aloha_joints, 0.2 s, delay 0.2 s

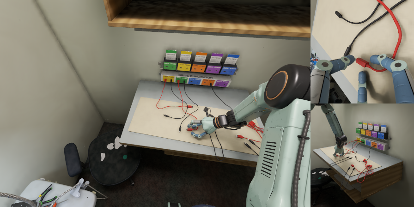R joints 14 47 109 68 47 25, 465 50 851, 11 66 -75, -13 -73 -67, 37, tips 0 -26 147, 23 14 147, -23 14 147. Torso joints 306. Base. Head 8 50. Camera 46 221 1554, 64 9 -77, 14 -99 0
[0.245, 0.817, 1.907, 1.184, 0.827, 0.443, 0.26, 0.000, -0.026, 0.147, 0.023, 0.014, 0.147, -0.023, 0.014, 0.147, 0.306, 0.000, 0.000, 0.000, 0.141, 0.871]

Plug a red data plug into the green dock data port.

[0.245, 0.789, 1.916, 1.168, 0.835, 0.466, 0.26, 0.000, -0.026, 0.147, 0.023, 0.014, 0.146, -0.023, 0.014, 0.147, 0.306, 0.000, 0.000, 0.000, 0.141, 0.872]
